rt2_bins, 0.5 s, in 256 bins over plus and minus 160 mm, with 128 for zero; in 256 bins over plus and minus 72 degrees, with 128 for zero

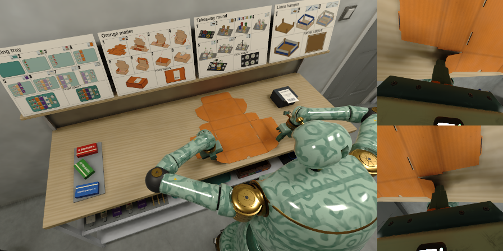R 434 -186 37, 0 29 -96, 1 -96 -29, 0. L 433 201 37, 1 -29 -96, 1 -96 29, 0. Base. Camera -43 478 1007, 59 -17 -79, -28 -96 -1

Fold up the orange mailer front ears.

0 128 131 132 136 128 128 255 128 125 132 121 128 127 255 128 128 128
